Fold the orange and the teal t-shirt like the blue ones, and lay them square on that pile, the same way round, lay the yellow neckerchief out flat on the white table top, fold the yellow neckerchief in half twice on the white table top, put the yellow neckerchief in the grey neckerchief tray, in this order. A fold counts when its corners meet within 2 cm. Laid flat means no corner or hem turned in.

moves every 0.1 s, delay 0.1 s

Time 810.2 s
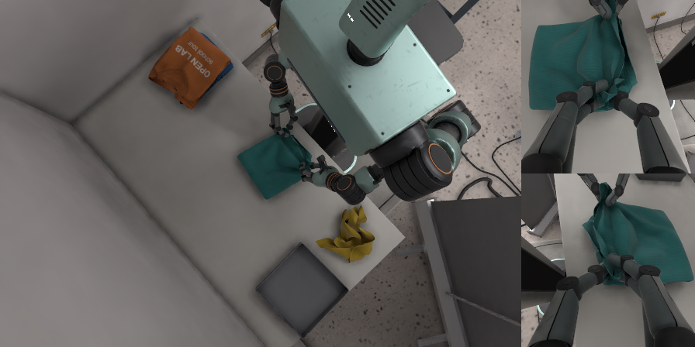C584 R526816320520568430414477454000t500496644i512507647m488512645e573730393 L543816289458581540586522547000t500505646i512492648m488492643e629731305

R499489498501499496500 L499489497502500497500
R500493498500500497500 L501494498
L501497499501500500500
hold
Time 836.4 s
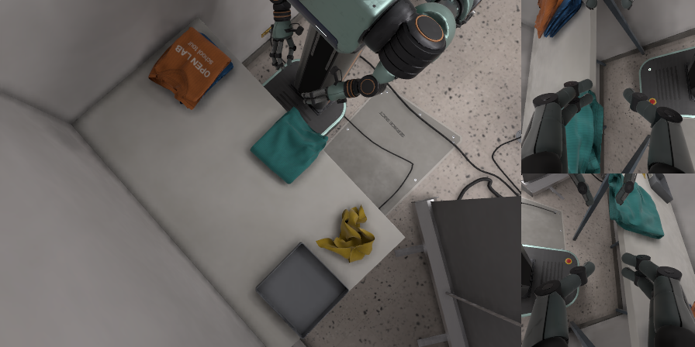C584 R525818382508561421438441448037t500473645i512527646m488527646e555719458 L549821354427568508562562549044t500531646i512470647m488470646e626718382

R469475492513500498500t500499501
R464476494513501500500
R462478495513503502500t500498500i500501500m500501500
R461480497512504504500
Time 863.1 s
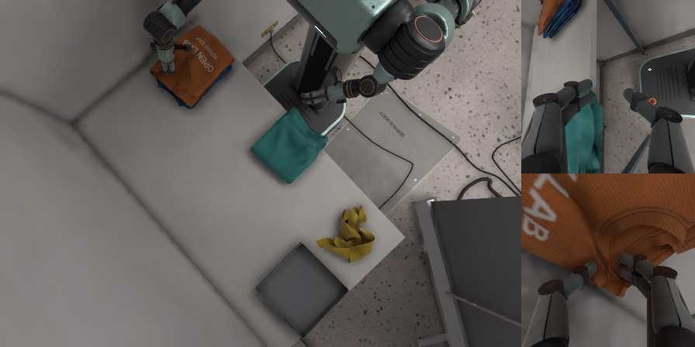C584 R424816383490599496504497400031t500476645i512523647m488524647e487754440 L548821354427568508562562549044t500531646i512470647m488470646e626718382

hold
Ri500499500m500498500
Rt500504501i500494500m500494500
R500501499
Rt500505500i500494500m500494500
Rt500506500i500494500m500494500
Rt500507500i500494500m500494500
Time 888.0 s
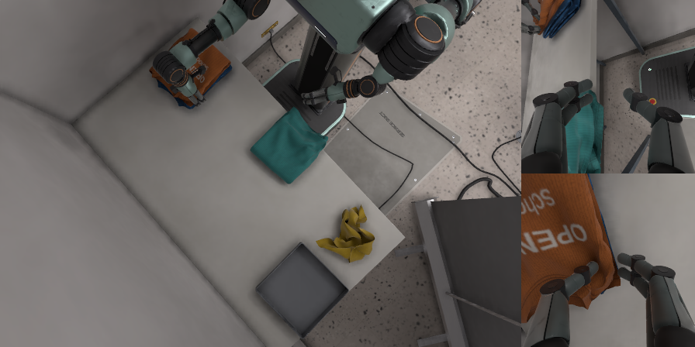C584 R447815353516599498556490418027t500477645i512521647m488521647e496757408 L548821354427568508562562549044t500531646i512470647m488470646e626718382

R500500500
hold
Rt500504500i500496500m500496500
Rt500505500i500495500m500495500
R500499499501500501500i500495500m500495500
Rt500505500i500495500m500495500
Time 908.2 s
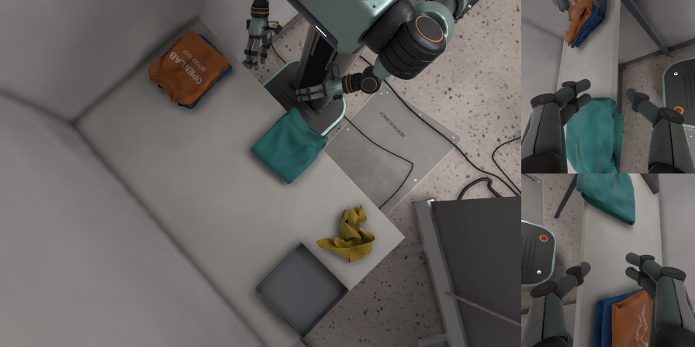C584 R503806378496561421452429448050t500466645i512533647m488533647e550718465 L542814354415553499547576544049t500533646i512467647m488467646e623717385

R526516502490498502500 L496497499499499502500
R519512501492498501500 L497498499499499502500
R513508500495499501500
R508505499497499501500 L498499499
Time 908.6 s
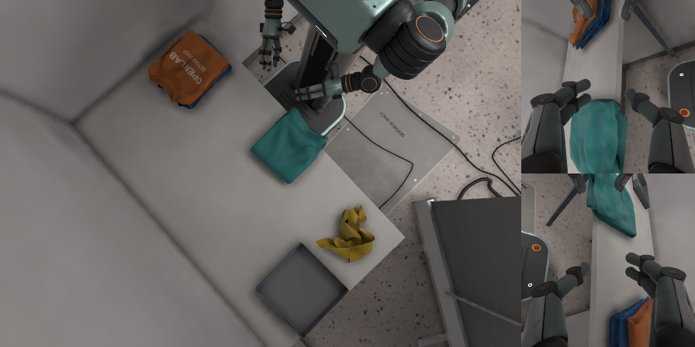C584 R514812379496550414455422456050t500466645i512533647m488533647e552719462 L540813354413550498544579543049t500533646i512467647m488467646e622717385

hold
hold
R500500500
hold
hold
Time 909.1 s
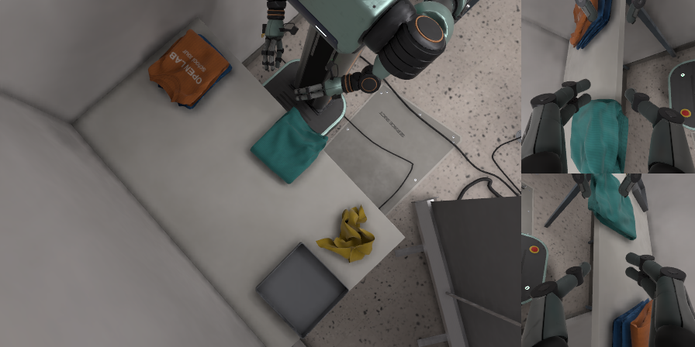C584 R515813379496549413456421458050t500466645i512533647m488533647e552720461 L540813354413550498544579543049t500533646i512467647m488467646e622717385

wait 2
R499500499 L499499499
L497499499
hold
R499500499 L498499499
hold
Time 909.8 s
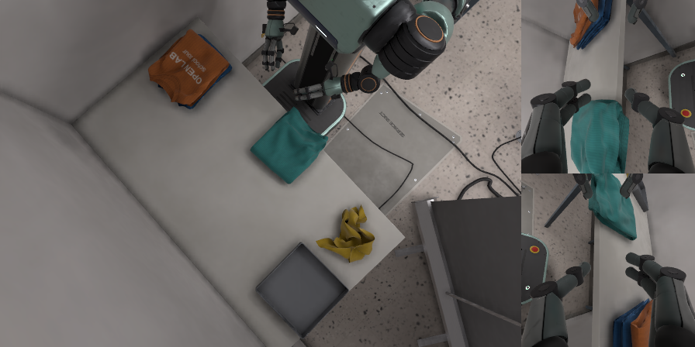C584 R515813379496549413456421457050t500466645i512533647m488533647e552720461 L540813354413550498544579543049t500533646i512467647m488467646e622717386

hold
B500502500
B500510500
B499525500
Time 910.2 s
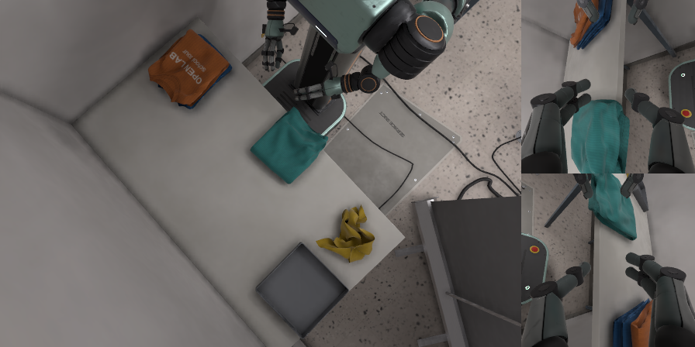C584 R515813379496549413456421458050t500466645i512533647m488533647e552720460 L540812353413550498544579543049t500533646i512467647m488467646e622717385

B498540499
B498552499
B498560499
L503501498 B499563498
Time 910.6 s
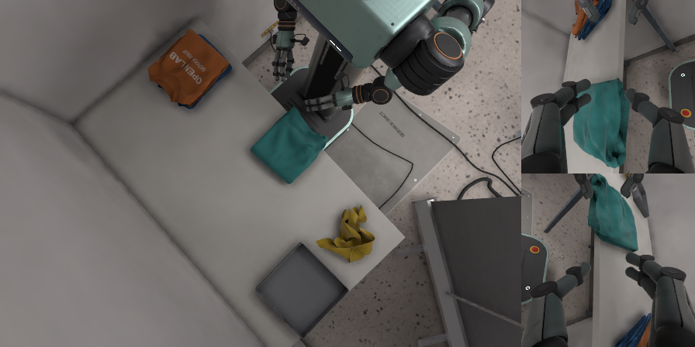C584 R526813367497549413456421457050t500466645i512533647m488533647e562720450 L550812342414550498544578543049t500533646i512467647m488467646e632717375

B498560500
B498550500
B498536500
B500521500
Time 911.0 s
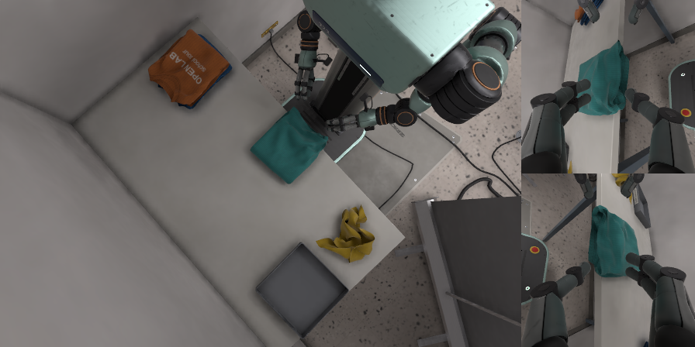C584 R545812350496549413456421458050t500466645i512533647m488533647e581719430 L569812324413549498544579543049t500533646i512467647m488467646e651718355

hold
hold
hold
hold
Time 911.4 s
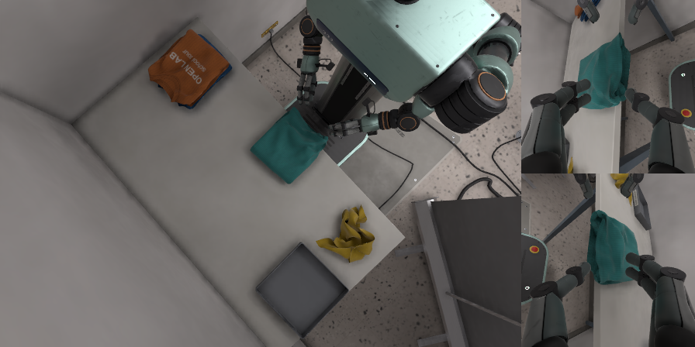C584 R544813349496549413456421458050t500466645i512533647m488533647e584720427 L568812323414550498545579543049t500533646i512467647m488467646e654718352

hold
hold
hold
hold
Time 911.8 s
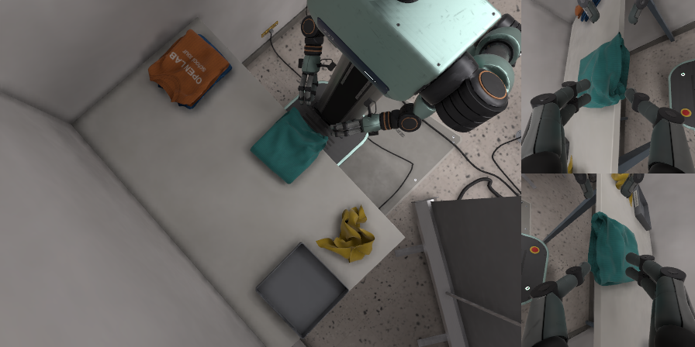C584 R546813348496549413456421457050t500466645i512533647m488533647e585720426 L570812322413550498544579543049t500533646i512467647m488467646e654718351

hold
hold
R500502497t500496500i500504500m500503500 L501503497t500503500i500497500m500497500
R499505495500500501500t500490500i500510500m500510500 L500506496499500501500t500511500i500490500m500490500
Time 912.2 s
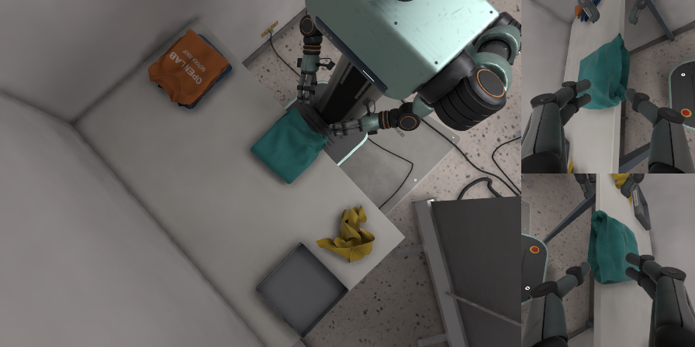C584 R545813349496549413456421458050t500466645i512533647m488533647e585720427 L569812323413550498544579543049t500533646i512467647m488467646e654718351

R497509494499500501500 L496510495i500490500m500490500
R496513494499500501500 L494513495498499502500
R495515494499500502500 L493515495498499502500
R495516494499499502500 L494516496497499502500
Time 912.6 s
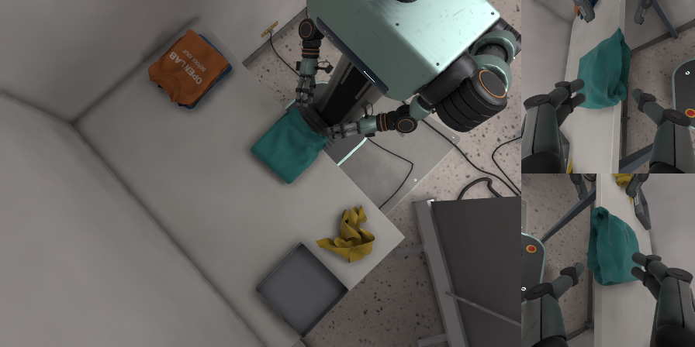C584 R543816347495547412457420459068t500457645i512542647m488542647e583723426 L568816321412548496542581542068t500544646i512458647m488458646e653721350

R496516494498499502500 L495516496
R496516494498500502500 L495517496498500502500
R496516494499500502500 L495517496
R496516494499500502500 L495517496498500501500
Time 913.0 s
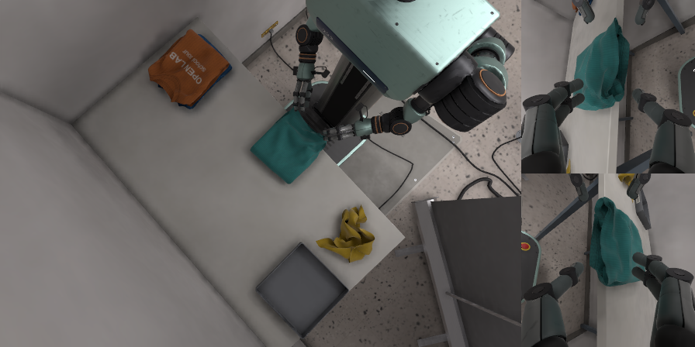C584 R542823345494545411460417461069t500456645i512542647m488543647e579729424 L565822320411546494540583539070t500544646i512457647m488458646e649727348

R496516495 L496517496498500501500
R497515496499500501500 L496516497499500502500
R498512496499500501500 L498513498
R499508497 L499509498
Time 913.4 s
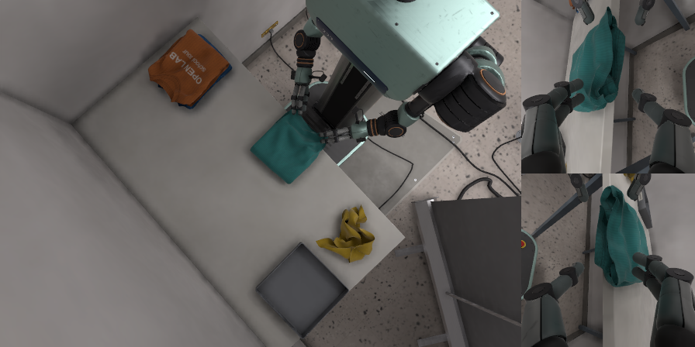C584 R540829343494543410462416463069t500456645i512542647m488543647e575734421 L563828319410543493538585537070t500544646i512457647m488458646e646733344

R500504498 L500505498500500500500
hold
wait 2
L500502499
R501502498 L500503499
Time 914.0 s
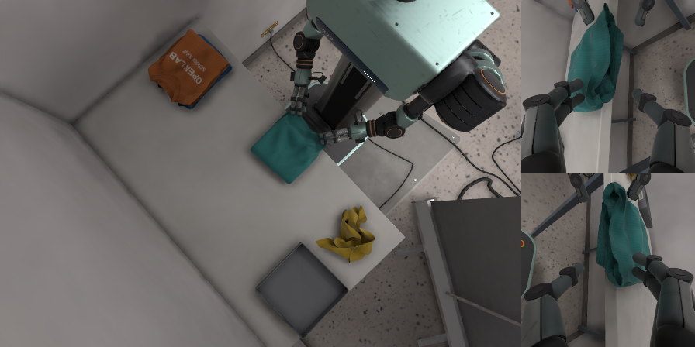C584 R540830343493543410462415463069t500456645i512542647m488543647e573735420 L563829319410543493538585537070t500544646i512457647m488458646e645734343

L501504499
R501502498
hold
hold
hold
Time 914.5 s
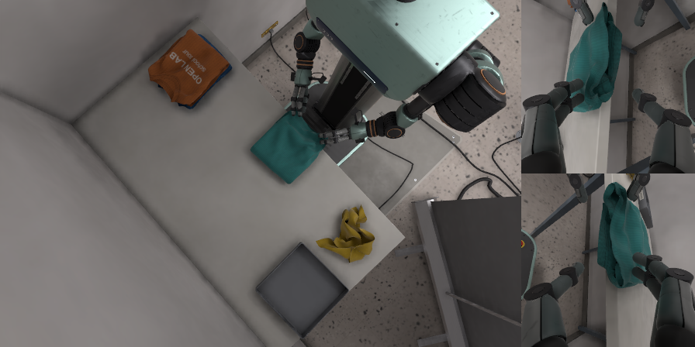C584 R540830343493543410462415463069t500456645i512542647m488543647e573736420 L563829319410543493538585537070t500544646i512457647m488458646e645734343

R500501498 L500502498
R499501497 L499502497
R497501496 L497502495
R495501495 L496501494
R495501495 L496501495
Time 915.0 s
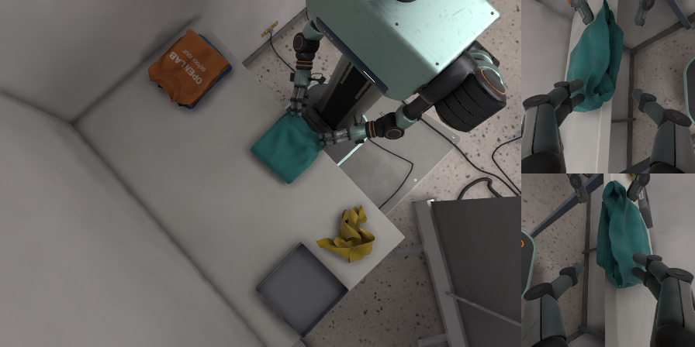C584 R539830342493543410462415463069t500456645i512542647m488543647e573736420 L562830318410543493538585537070t500544646i512457647m488458646e645735342

R495501495 L496502495
R495501495 L496502495
R495501494 L496502495
R496501494 L496502495
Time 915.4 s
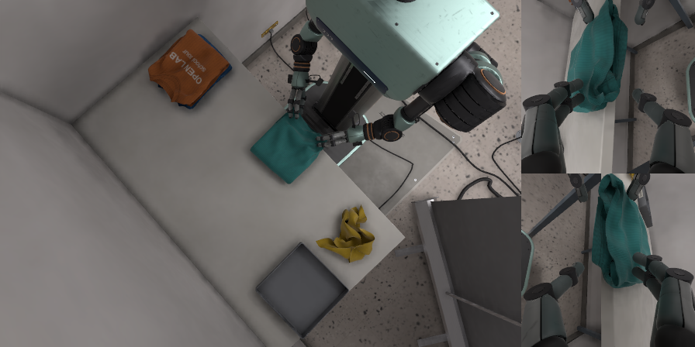C584 R537830341493543410462415463069t500456645i512542647m488543647e572737419 L560829316410543493538585537070t500544646i512457647m488458646e644736342

R496501495 L496502495
R496501495 L496502495
R496501495 L496501495
R496501495 L495501495
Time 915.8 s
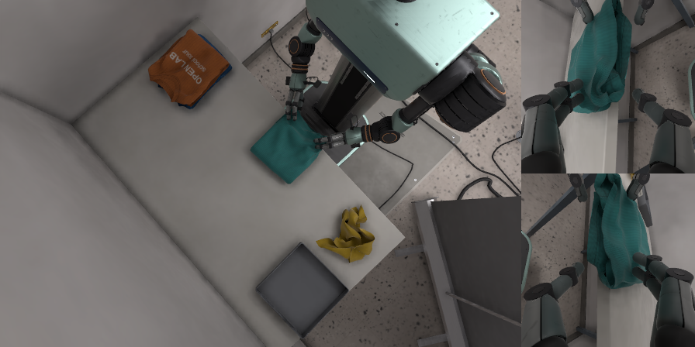C584 R535830339493543410462415463069t500456645i512542647m488543647e571738419 L559830314410543493538585537070t500544646i512457647m488458646e643737341

R496501495 L495502495
R496501495 L496502495
R496501495 L496502495
R496501495 L496502495
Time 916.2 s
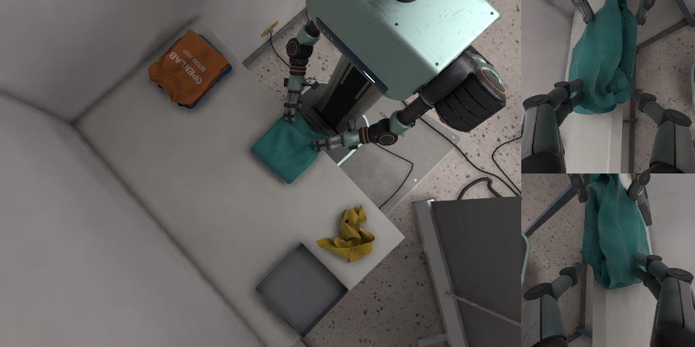C584 R534830337493543410462415463069t500456645i512542647m488543647e571739418 L557829312410543493538585537070t500544646i512457647m488458646e643737340

R496501495 L496502495
R496501495 L496501495
R497501495 L497501496
hold
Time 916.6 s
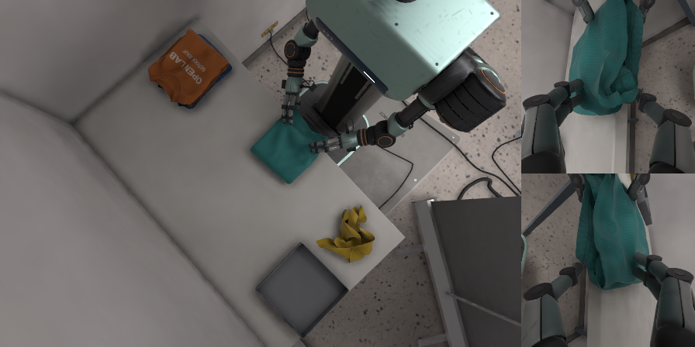C584 R532830336493543410462415463069t500456645i512542647m488543647e570739417 L555829311410543493538585537070t500544646i512457647m488458646e642738340

L500502499
L500502499
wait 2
R501498499t500505500i500495500m500495500 L500500500t500495500i500505500m500505500
R502496499 L500498501
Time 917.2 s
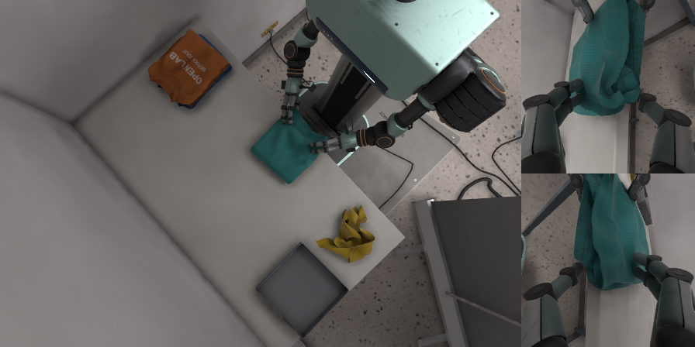C584 R532830335493543410462415463069t500456645i512542647m488543647e570740417 L555829310410543493538585537069t500544646i512457647m488458646e642739339

R503496499t500505500i500495500m500495500 L501497502i500505500m500505500
R502496500t500505500i500495500m500495500 L501498502t500495500i500505500m500505500
R502496500t500505500i500495500m500495500 L502498502t500495500i500505500m500505500
R502496500t500505500i500495500m500495500 L502498501t500495500i500505500m500505500
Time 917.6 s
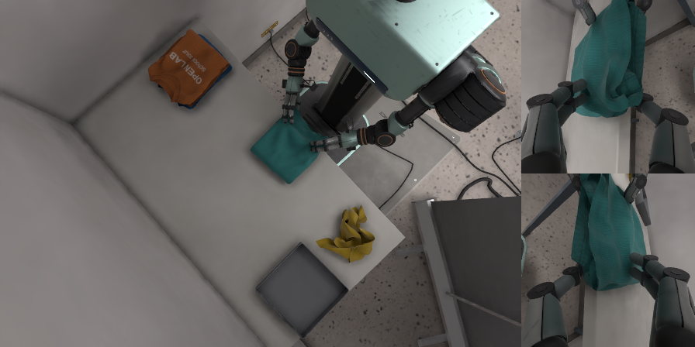C584 R532828336493543410462415463057t500462645i512537647m488537647e571738418 L555828311410543493538585537058t500538646i512463647m488463646e642737341

R502496500t500505500i500495500m500495500 L502498501t500495500i500505500m500505500
R502496500t500505500i500495500m500495500 L501498500t500495500i500505500m500505500
R502497500t500505500i500495500m500495500 L501498500t500494500i500505500m500505500
R501497499t500505500i500495500m500495500 L502499500t500494500i500505500m500505500
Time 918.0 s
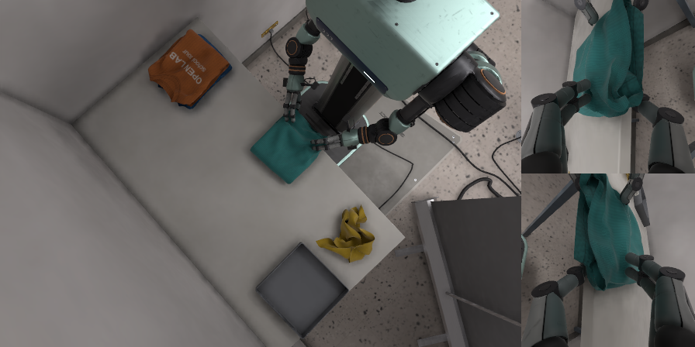C584 R533826336493543410462415463046t500468645i512531647m488531647e573737419 L555826312410543493538585537047t500532646i512469647m488469647e643736342

R501499499t500505500i500495500m500495500 L502501501t500494500i500505500m500505500
R502502500t500505500i500495500m500495500 L502503501t500494500i500505500m500505500
R502504500t500505500i500495500m500495500 L502504500t500494500i500505500m500505500
R502504500t500505500i500495500m500495500 L502505500t500494500i500505500m500505500
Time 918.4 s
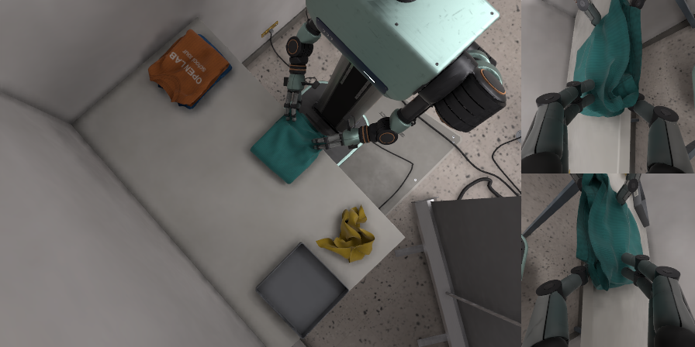C584 R533826337493543410462415463035t500474645i512526647m488526647e573736419 L556826313410543493538585537034t500525646i512474647m488474647e643736343

R501504500t500505500i500495500m500495500 L501505500t500494500i500505500m500505500
R501504500t500505500i500495500m500495500 L501505500t500494500i500505500m500505500
R501504500t500505500i500495500m500495500 L502504501t500494500i500505500m500505500
R502503500t500505500i500495500m500495500 L502504501t500494500i500505500m500505500
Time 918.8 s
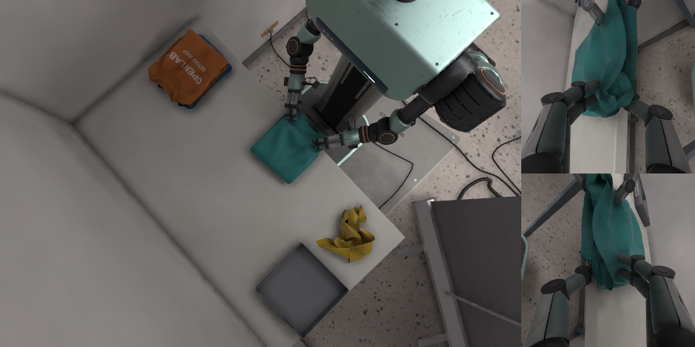C584 R534827337493543410462415463024t500479645i512520647m488520647e573737419 L556827313410543493538585537022t500519646i512480647m488480647e643736342

R502503500t500505500i500495500m500495500 L501504500t500494500i500505500m500505500
R502503499t500505500i500495500m500495500 L501504500t500494500i500505500m500505500
R501503499t500505500i500495500m500495500 L501504500t500499499i500506500m500505500
R501503500t500505500i500495500m500494500 L501504500i500506500m500505500
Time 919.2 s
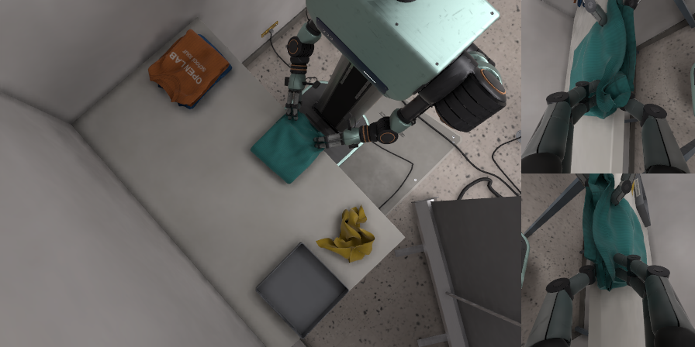C584 R534828338493543410462415463013t500485645i512515647m488516647e572737419 L557828314410543493538585537011t500513646i512485647m488485647e643736342

R501504500t500505500i500495500m500494500 L501504499i500506500m500506500
Rt500505500i500495500m500493499 L501504500i500506500m500506500
R501502499t500506500i500494500m500492499 Li500506499m500507499
Rt500501499i500494499m500496498 Li500507499m500508499
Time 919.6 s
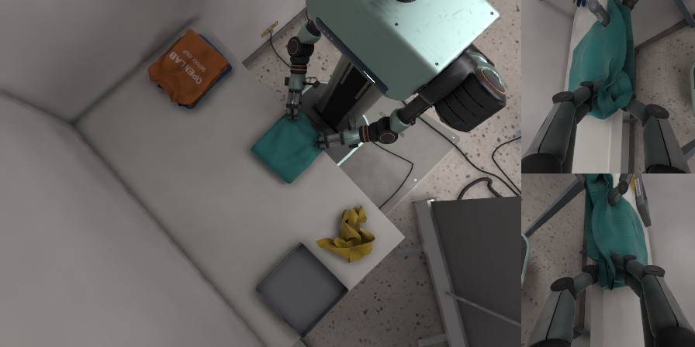C584 R535829338493542410462415463007t500488646i512511647m488514648e572737419 L557829314410543493538585537009t500515646i512490648m488487648e643737341

Ri500493499 Lt500499500i500507499m500504499
Ri500492499 Lt500499500
Li500507499m500503498
Ri500497499m500497499 Lt500488495i500510495m500513495
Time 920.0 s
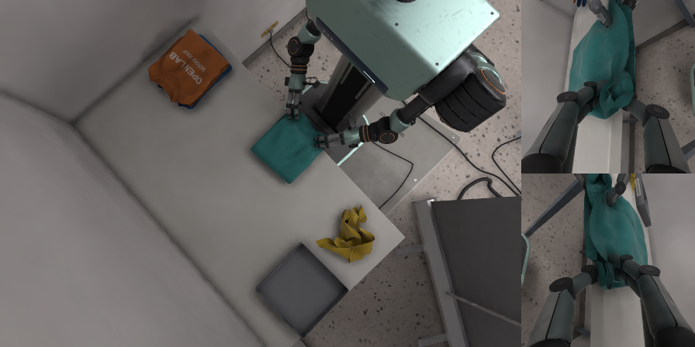C584 R535829338493543410462415463007t500486646i512507648m488514648e572737419 L557829314410543493538585537008t500516646i512494648m488488648e643737341

Rt500514494i500490494m500488495 Lt500477488i500518490m500521490
Rt500524488i500482490m500480492 Lt500469482i500523485m500528486
Rt500531482i500476486m500474488 L501503499t500472484
Rm500475488 Li500523487
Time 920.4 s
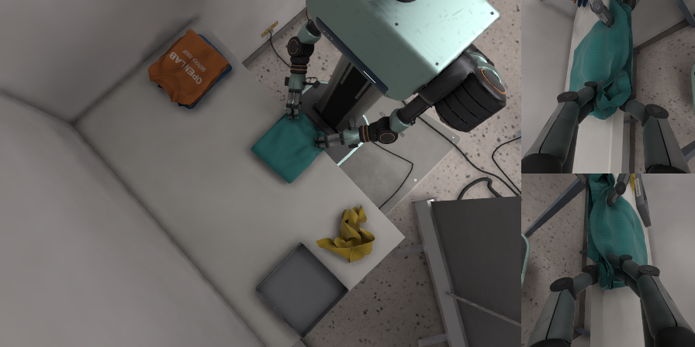C584 R535828338493542410462415463003t500489645i512506647m488513647e572737419 L557828314410543493537585537002t500512644i512495647m488491647e642737341

Rt500525486i500479489m500478490 Lm500525487
Rt500521489i500482491m500482492
Rt500517492i500485493m500485494
Rt500513494i500488495m500488496
R500501499t500509496i500492496m500491497 L502503500
R500499499t500506498i500494498m500494498 L502501500t500474485
R501497499 L502498499
R501494499t500507497i500493497 L501495499501500498500
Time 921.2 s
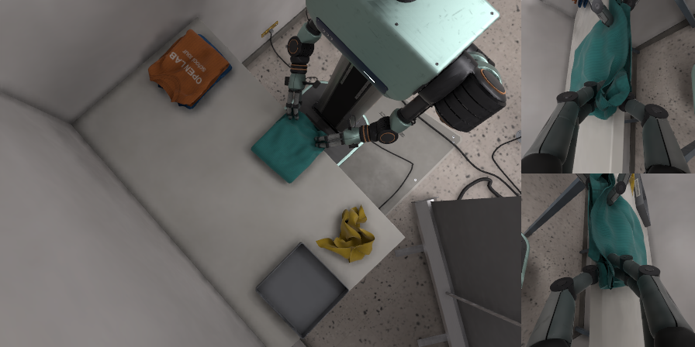C584 R534828338493542410462415463004t500488646i512507647m488513647e572737419 L557828314410543493538585537002t500512644i512495647m488492647e643736342

R500490498502499498500t500508496m500493497 L501492499504501496500
R499488497504499495500t500509496i500491496m500492497 L500490499507501494500
R499487496504499494500t500510496m500492497 L499489497509501493500
R498487496504499494500i500490496m500492497 L498487496509501493500
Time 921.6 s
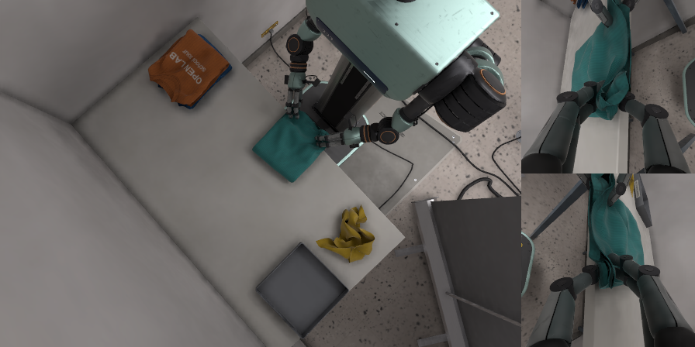C584 R534824338496546411459418460004t500488646i512507647m488511647e575735420 L557824314413549497543580542001t500512644i512495647m488494646e645733344

R497486496504499495500t500511495m500491496 L498486495508501493500
R497486496504499495500t500512495i500489495 L498486496507501494500
R497485495503499495500t500513494m500491496 L498486496507501494500
R497485495503499496500t500514494i500488494m500490496 L498486496507501494500
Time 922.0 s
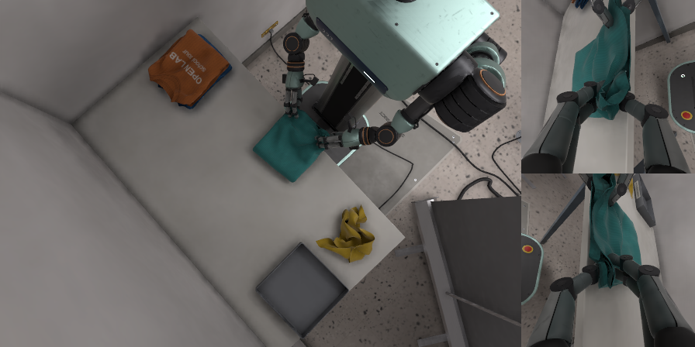C584 R533818337501551414453424455003t500488646i512507647m488510646e577732421 L556818313418557504551571549000t500512644i512495647m488495646e647730346

R497486495503499496500t500515493i500487494 L498487495507500495500
R497487495503499496500t500516493m500489496 L498488495506500496500
R498488495502499497500t500516492i500486493m500489495 L498489496505501496500
R499491496502500498500t500517492i500485493m500488495 L499492497504501497500
